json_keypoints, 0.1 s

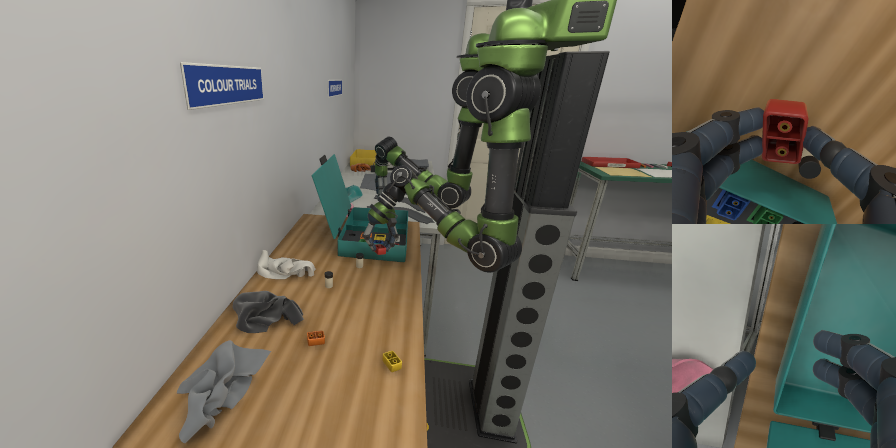R 406 -440 1002, 0 -1 -100, -35 94 -1, 42, tips 0 -30 145, 12 30 147, -12 29 147. L 354 69 977, 1 1 -100, 89 46 1, 25, tips 0 21 145, 12 -21 147, -12 -21 147. Base. Camera 270 1124 1494, 20 -90 -38, -98 -21 0
{"right": {"points": [406.8, -439.2, 1121.7, 417.4, -468.9, 1001.9, 395.6, -411.0, 1001.6], "thumb": [0.0, -29.8, 145.3], "index": [11.5, 29.8, 147.0], "middle": [-11.5, 28.6, 146.5]}, "left": {"points": [352.7, 68.5, 1097.3, 373.5, 79.7, 977.5, 333.6, 59.2, 977.1], "thumb": [0.0, 21.0, 144.9], "index": [11.5, -20.9, 146.7], "middle": [-11.5, -20.9, 146.7]}, "base": [0.0, 0.0, 0.000]}

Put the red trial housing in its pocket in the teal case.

{"right": {"points": [406.6, -439.3, 1121.6, 417.4, -469.3, 1001.8, 395.4, -410.9, 1001.5], "thumb": [0.0, -29.5, 145.2], "index": [11.5, 29.8, 146.8], "middle": [-11.5, 28.7, 146.5]}, "left": {"points": [343.9, 7.1, 1097.7, 355.4, 6.2, 977.4, 326.7, -2.1, 978.4], "thumb": [0.0, 8.3, 141.1], "index": [11.5, -10.0, 143.6], "middle": [-11.5, -10.0, 143.6]}, "base": [0.0, -0.1, 0.000]}
